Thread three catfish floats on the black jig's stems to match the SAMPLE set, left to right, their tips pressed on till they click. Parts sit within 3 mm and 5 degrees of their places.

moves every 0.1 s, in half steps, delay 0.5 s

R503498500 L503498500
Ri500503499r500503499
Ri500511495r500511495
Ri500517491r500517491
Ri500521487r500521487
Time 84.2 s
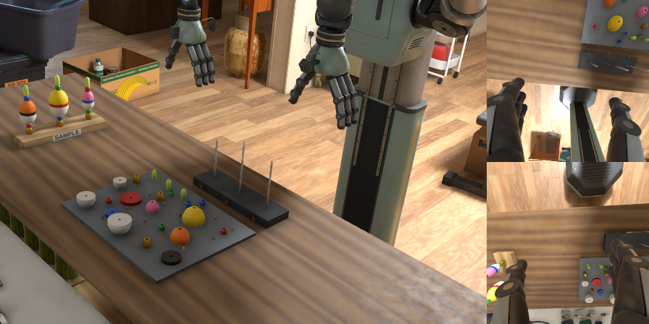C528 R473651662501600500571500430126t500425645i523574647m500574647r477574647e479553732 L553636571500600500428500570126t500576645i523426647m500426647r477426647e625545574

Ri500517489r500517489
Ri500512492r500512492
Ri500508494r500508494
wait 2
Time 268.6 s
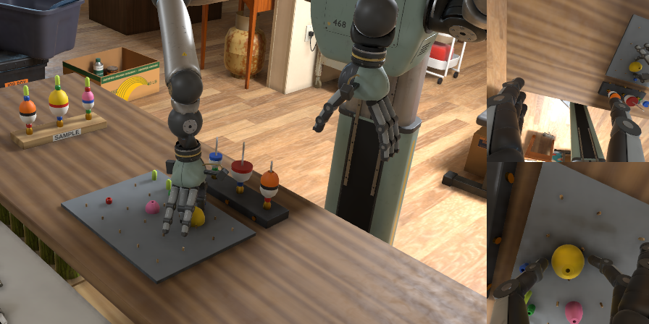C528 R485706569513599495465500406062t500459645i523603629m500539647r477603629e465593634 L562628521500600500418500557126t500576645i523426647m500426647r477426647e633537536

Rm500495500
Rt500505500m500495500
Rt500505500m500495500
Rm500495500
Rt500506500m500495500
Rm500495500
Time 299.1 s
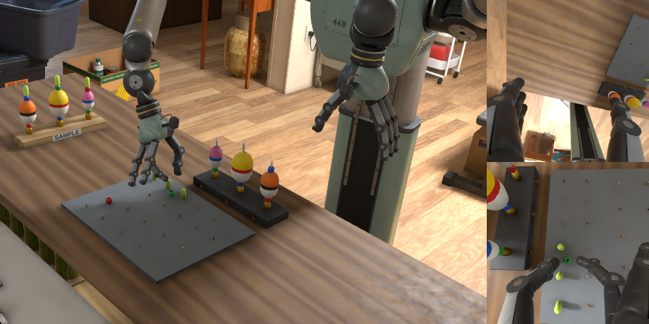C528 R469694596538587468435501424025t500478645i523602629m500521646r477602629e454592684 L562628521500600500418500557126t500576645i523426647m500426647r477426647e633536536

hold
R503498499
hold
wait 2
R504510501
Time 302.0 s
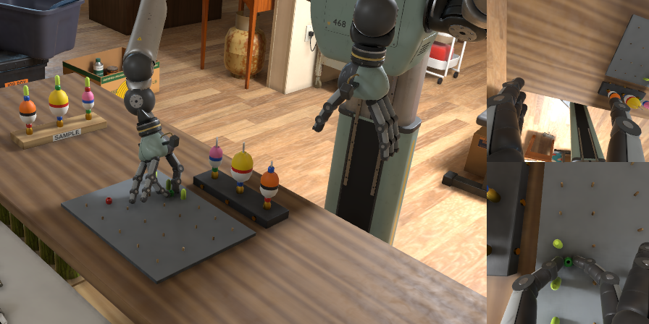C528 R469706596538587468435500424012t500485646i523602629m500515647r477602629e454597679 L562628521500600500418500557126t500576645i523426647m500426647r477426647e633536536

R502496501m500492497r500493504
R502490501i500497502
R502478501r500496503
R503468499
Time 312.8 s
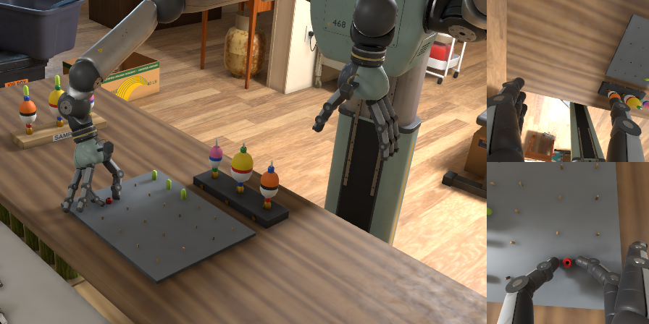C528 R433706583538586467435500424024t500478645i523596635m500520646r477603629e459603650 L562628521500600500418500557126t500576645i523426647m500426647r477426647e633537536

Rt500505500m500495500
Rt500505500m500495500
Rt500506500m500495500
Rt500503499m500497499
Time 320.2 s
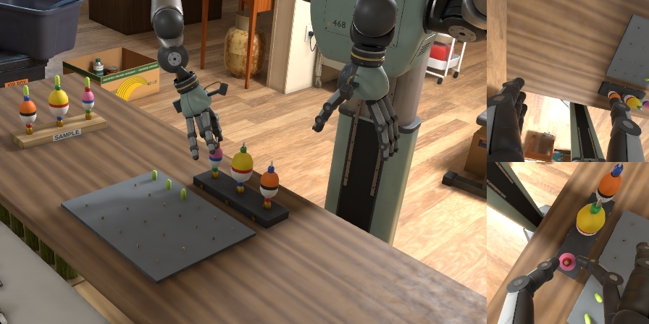C528 R495678616550586490478501402023t500478645i523600631m500519647r477601630e455585691 L562628521500600500418500557126t500576645i523426647m500426647r477426647e633537536

R461574452499516504500
R472576467499514504500e501526455
R482568480497510501500
R490558487497506501500
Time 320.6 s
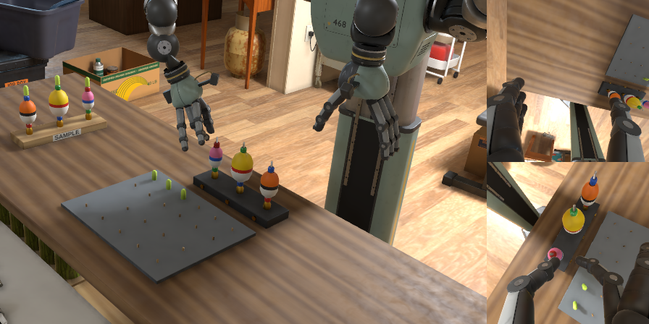C528 R488671607550586489476501403023t500479645i523603629m500519647r477602629e454581685 L562628521500600500418500557126t500576645i523426647m500426647r477426647e633537536

R494540493
R499522497
R502510501
hold
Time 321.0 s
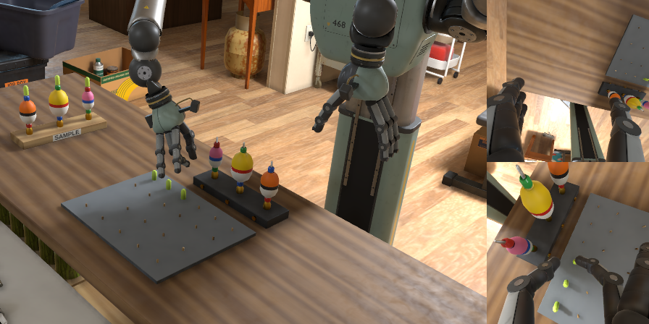C528 R479685596548586485467501405022t500479645i523603629m500519647r477602629e453586674 L562628521500600500418500557126t500576645i523426647m500426647r477426647e633537536

hold
hold
R502510501
R502522501
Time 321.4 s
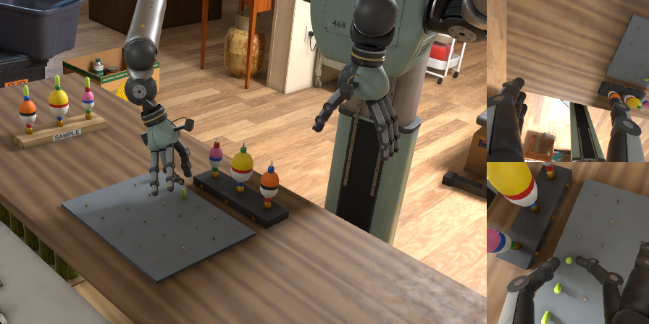C528 R477695594547586483465500406022t500479645i523603629m500519647r477602629e454590670 L562628521500600500418500557126t500576645i523426647m500426647r477426647e633537536

R502530501
R500530500
R502528501
R504522501
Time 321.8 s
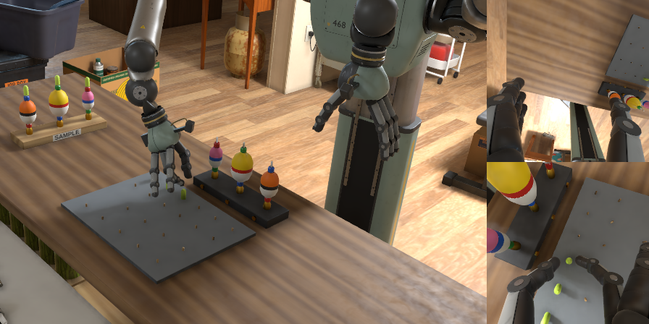C528 R477695594547586482465500406022t500479645i523603629m500519647r477602629e454591670 L562628521500600500418500557126t500576645i523426647m500426647r477426647e633537536

R504516501
R502510501
hold
hold
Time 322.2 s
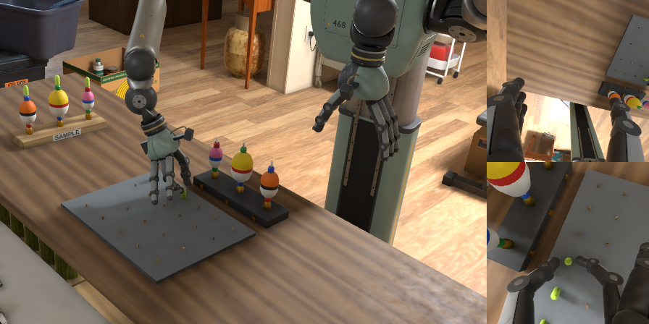C528 R477700594547586482465500406022t500479645i523603629m500519647r477602629e454594668 L562628521500600500418500557126t500576645i523426647m500426647r477426647e633537536

Rt500503500m500498500
Rt500506500m500494500
hold
Rt500506500m500494500
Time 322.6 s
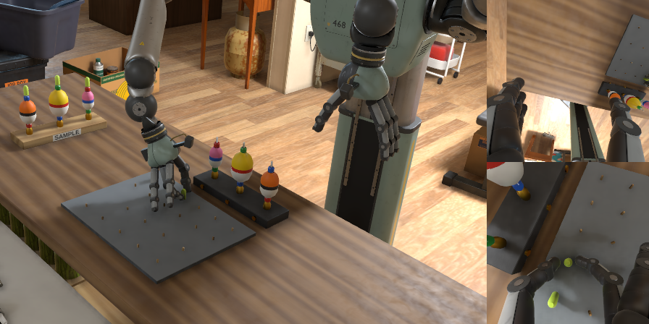C528 R477705594547586482465500406022t500479645i523603629m500519647r477602629e454596667 L562628521500600500418500557126t500576645i523426647m500426647r477426647e633537536

Rt500506500m500494500
Rt500506500m500494500
Rt500503499m500496498
Rt500504498i500497503m500492496r500495504
Ri500494505r500494505
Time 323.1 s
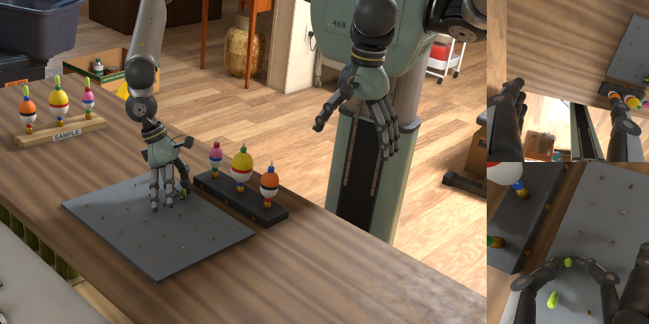C528 R477705594547586482465500406013t500484645i523603629m500515647r477602629e454596667 L562628521500600500418500557126t500576645i523426647m500426647r477426647e633537536

Rt500507497i500494505m500490496r500494505
Ri500494504m500491497r500494505
Ri500494504r500494505
Ri500494505r500493505
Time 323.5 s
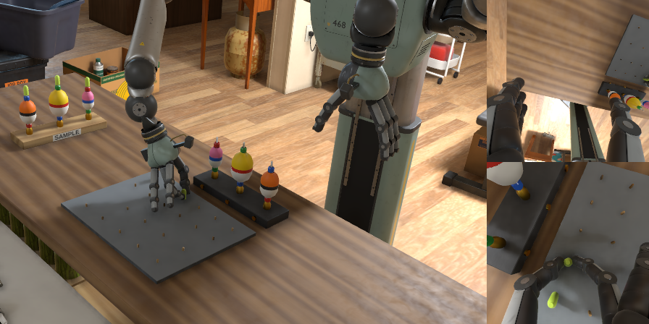C528 R477705594547586482465500406009t500486646i523603629m500513648r477602629e454596667 L562628521500600500418500557126t500576645i523426647m500426647r477426647e633537536

Rt500507498i500494504m500488496r500497502
R502494501t500512495i500495503m500481492
R502486501t500516493i500499500m500475488r500498501
R502470501i500502498r500495503
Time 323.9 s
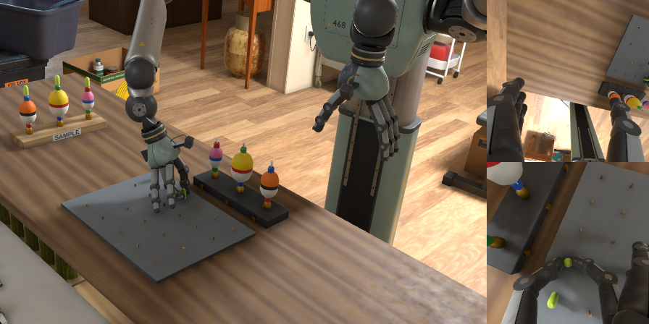C528 R477705594547586482465500406008t500486645i523595635m500513647r477595635e454596667 L562628521500600500418500557126t500576645i523426647m500426647r477426647e633537536

R502456501t500516493i500504497r500494504
R510440497500498500500r500494504e496470505
R519428495502494501500i500504498r500495503e498462499
R533420492500488500500r500498501e498458495
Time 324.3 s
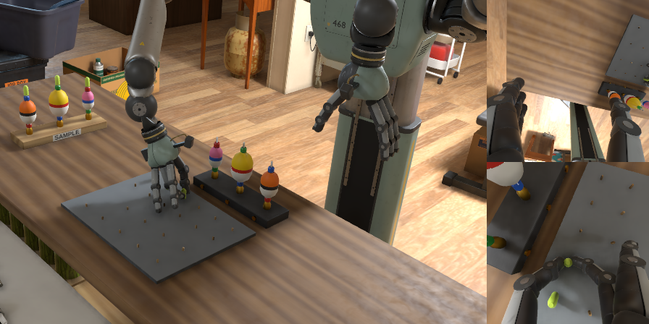C528 R477705594547586482465500406007t500487645i523586642m500512647r477591638e454596667 L562628521500600500418500557126t500576645i523426647m500426647r477426647e633537536

R548420489500482500500
R558420484500476500500
R562424484501474498500i500499500r500499500
R565428483503474499500
